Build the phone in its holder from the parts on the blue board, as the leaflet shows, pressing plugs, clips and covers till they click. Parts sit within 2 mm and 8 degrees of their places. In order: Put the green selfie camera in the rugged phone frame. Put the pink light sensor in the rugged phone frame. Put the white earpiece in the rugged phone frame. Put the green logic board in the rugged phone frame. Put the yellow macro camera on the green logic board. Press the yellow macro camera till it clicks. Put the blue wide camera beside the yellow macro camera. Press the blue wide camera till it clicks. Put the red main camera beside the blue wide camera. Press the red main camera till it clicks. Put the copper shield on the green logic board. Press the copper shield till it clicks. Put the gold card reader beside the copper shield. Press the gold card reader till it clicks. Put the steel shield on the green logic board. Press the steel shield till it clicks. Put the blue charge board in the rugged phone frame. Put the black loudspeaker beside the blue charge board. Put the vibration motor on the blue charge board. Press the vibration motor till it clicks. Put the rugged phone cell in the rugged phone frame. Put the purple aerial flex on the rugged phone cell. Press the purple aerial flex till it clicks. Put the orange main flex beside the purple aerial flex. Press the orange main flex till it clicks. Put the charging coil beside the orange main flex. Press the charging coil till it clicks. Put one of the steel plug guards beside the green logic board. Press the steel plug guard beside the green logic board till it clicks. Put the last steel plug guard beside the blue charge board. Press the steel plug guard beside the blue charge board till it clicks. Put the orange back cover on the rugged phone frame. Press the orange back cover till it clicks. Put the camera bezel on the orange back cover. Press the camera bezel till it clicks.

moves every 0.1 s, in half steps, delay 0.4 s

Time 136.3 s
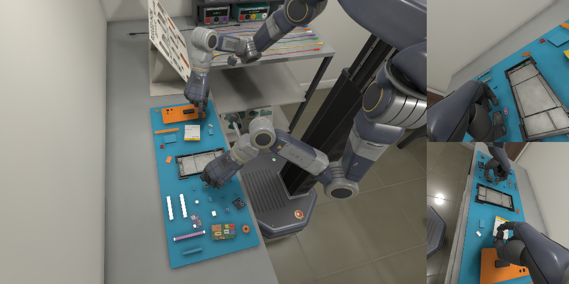C554 R497661406505598518474519405000t533578594i529610621m505540564r490537559l478538555e545642470 L511672336500600500588500547007t517469606i518437608m507457574r490459566l479461559e603655328

hold
R504500498
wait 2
R502498499
hold
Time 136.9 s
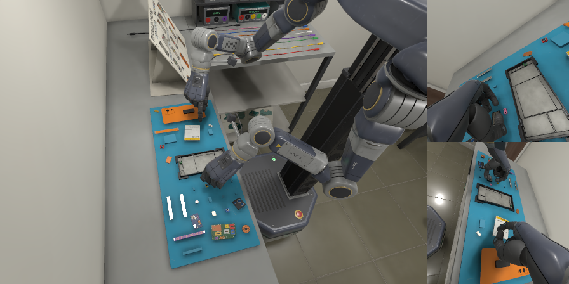C554 R497661406505598518474519405000t533578594i529610621m505540564r490537559l478538555e545642470 L511672336500600500588500548007t517469606i518437608m507457574r490459566l479461559e603655328

L503500501
L502506504
L500514504
L498516505e500500500
L498516505e498500486
L500514504e498498481
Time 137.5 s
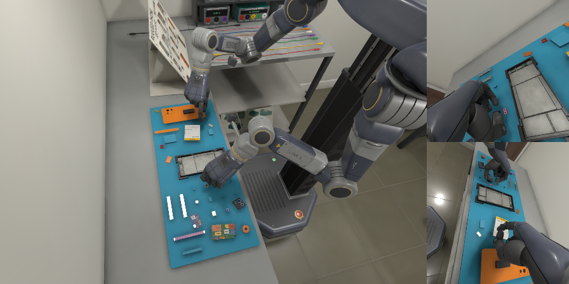C554 R497661406505598518474519405000t533578594i529610621m505540564r490537559l478538555e545642470 L511673336500600500588500548007t517469606i518437608m507457574r490459566l479461559e603655329

L503512501e500498482
L502508499e501498488
L504506498e499498494
Le501498497
